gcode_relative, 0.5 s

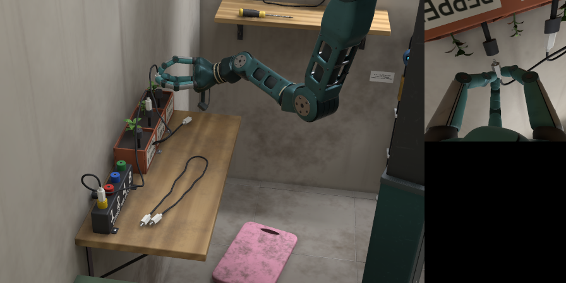R 611 -44 158, 82 58 3, -43 56 71, 4, tips 0 -6 147, 17 10 152, -5 3 149. Base. Camera -304 1299 955, 41 -74 -53, -87 -49 2

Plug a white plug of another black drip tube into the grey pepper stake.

G91 G1 X-0.3 Y-0.7 Z-0.2 A0.0 B0.0 C0.0 S17.6
M100 (thumb) 0.0 -8.8 8.9
M100 (index) 8.9 5.9 15.8
M100 (middle) -10.0 5.4 14.8
